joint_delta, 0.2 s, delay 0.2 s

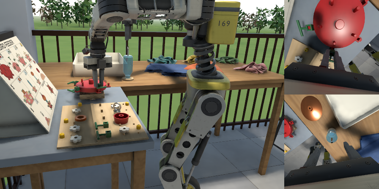R joints 128 61 -124 121 -74 82 -127, 368 -258 1047, 0 0 -100, 0 -100 0, 76. L joints 90 31 -111 98 -93 69 19, 435 119 877, 0 0 -100, -76 -65 0, 15. Torso joints 446. Base. Camera 157 1058 1163, 9 -94 -32, -99 -10 3

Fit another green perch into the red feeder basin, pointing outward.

L481493493487486485499485 B500500500
